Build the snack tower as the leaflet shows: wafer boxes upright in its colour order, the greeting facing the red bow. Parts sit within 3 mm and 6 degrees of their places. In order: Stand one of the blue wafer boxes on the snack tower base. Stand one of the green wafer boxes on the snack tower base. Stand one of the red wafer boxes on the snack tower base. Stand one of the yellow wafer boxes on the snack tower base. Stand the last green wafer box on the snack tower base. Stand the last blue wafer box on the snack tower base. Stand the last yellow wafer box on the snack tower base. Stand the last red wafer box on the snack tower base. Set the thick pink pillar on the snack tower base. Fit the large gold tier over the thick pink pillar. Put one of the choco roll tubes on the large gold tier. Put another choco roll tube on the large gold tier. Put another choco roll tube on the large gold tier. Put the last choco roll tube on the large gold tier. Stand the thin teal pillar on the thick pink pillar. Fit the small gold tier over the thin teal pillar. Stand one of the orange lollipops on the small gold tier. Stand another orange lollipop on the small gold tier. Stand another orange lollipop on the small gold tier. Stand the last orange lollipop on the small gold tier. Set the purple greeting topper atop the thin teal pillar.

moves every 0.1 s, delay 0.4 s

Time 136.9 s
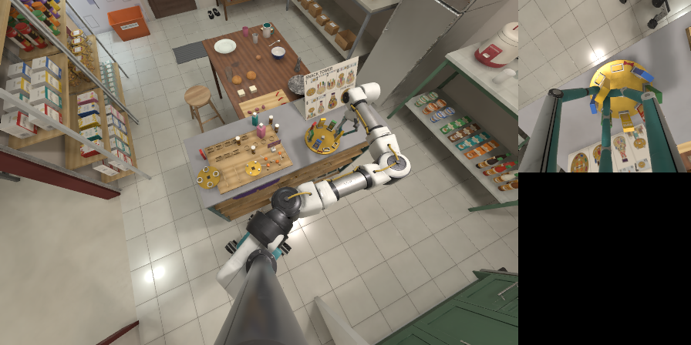C568 R624718406502600497419504559010t500484699i506508696m495508697e616640314 E450568

hold
hold
hold
hold
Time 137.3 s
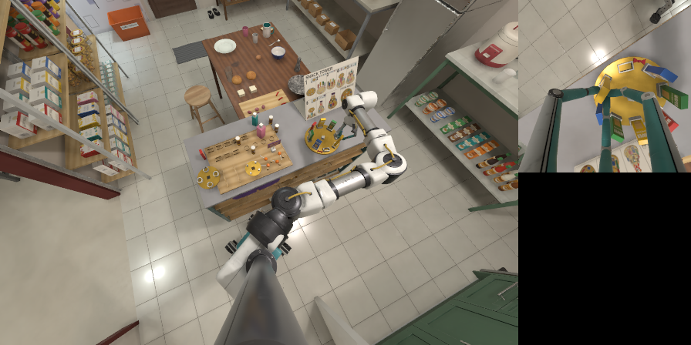C568 R628728406503600497422504563010t500484699i506508696m495508697e615642316 E450568

R497498500
hold
hold
R498499499
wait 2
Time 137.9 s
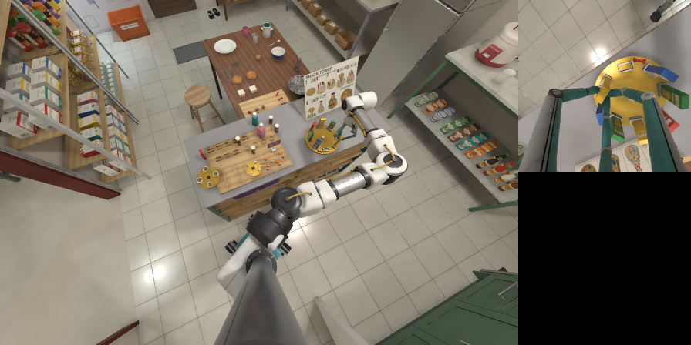C568 R628728406503600497422504563010t500484699i506508696m495508697e615642315 E450568

R498501500501500499500
R498503500503500498500
R498504500
R498505499
R498505499
R498507499
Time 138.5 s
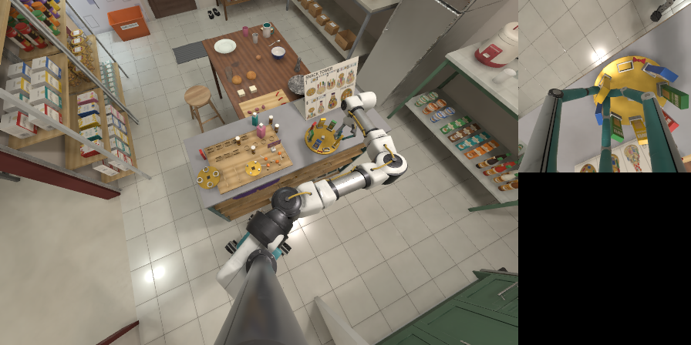C568 R627729406504600498422504563010t500484699i506508696m495508697e615642315 E450568

R498510499
R498515499
R498513500
hold
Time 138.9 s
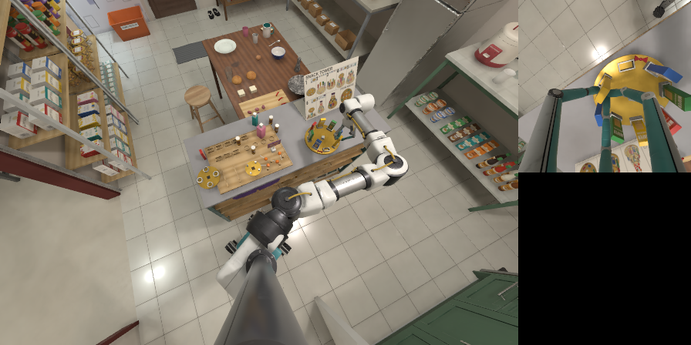C568 R627731407505600500423504563010t500483699i505507696m495507696e616642314 E450568

hold
hold
R499498500
R499495499
